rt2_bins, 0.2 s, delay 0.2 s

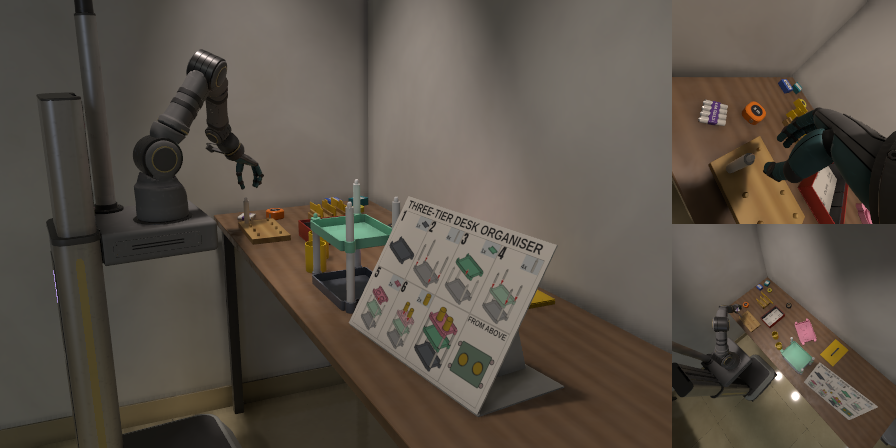R 402 320 148, 1 1 -100, 97 24 1, 33, tips 13 17 104, 18 62 105, 4 62 105. Base. Camera -263 -1693 580, 42 87 -26, 90 -44 -2

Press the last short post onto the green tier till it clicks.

0 128 128 128 127 128 129 152 128 128 128 128 128 128 128 128 128 128 128 128
